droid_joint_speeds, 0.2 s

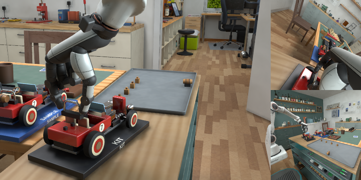R joints -27 15 99 -48 46 47, 664 235 892, 1 -1 -100, 99 -16 2, 29, tips 21 32 176, 21 101 178, 9 64 89, -15 61 80, -31 59 72. Torso joints 363. Base. Camera 317 824 1137, 29 -91 -30, -95 -31 1

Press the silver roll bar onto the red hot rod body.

[0.00, 0.01, 0.00, 0.00, -0.01, 0.01, 0.90, 0.000, 0.000, 0.000, 0.000, 0.000, 0.000, 0.000, 0.000, 0.000, 0.000, 0.000, 0.000, 0.000, 0.000, 0.000, 0.000, 0.000, 0.000, 0.00]
